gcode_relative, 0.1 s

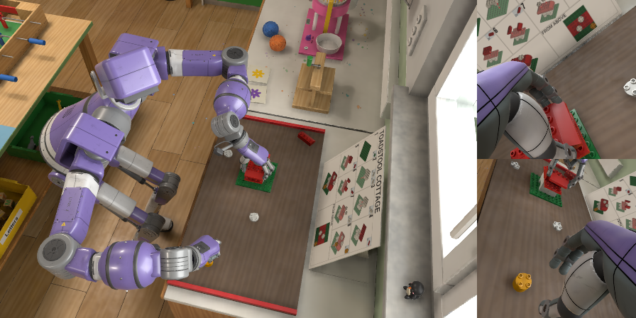R 460 -363 130, 0 0 -100, 43 90 0, 44, tips 15 17 124, 24 76 125, 6 76 125, -10 40 66. L 533 -14 99, 0 0 -100, -100 6 0, 57, tips 15 -12 125, 23 -84 125, 6 -84 125, -10 -42 56. Base. Camera 664 -801 1290, -13 56 -81, 97 24 0

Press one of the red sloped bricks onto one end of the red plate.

T1 G91 G1 X0.0 Y0.0 Z0.0 A0.0 B0.0 C0.0 S44.3
T2 G91 G1 X-0.8 Y0.0 Z-3.0 A-0.1 B-0.1 C0.3 S42.2
